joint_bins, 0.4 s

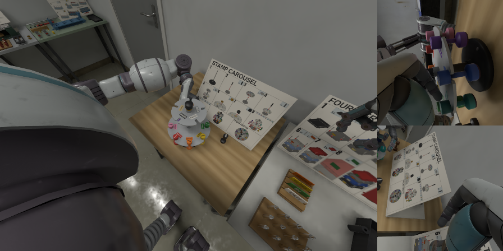R joints 89 58 -49 124 81 -75 -2, 621 -163 314, 10 -5 -99, 50 87 0, 16, tips 21 33 153, 23 83 154, 9 55 93. L joints 44 60 -23 102 128 -99 -161, 511 283 122, 14 -85 -50, 98 17 -2, 17, tips 21 -32 153, 23 -85 154, 9 -53 91. Torso joints 439. Base. Head 44 57. Camera 186 48 620, 39 38 -84, 69 -72 0

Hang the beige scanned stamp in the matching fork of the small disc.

128 128 128 128 128 128 128 34 128 128 128 128 128 128 128 128 128 133 133 130 112 146 118 132 42 128 128 128 128 128 128 127 127 129 128 128 128 128 128 128
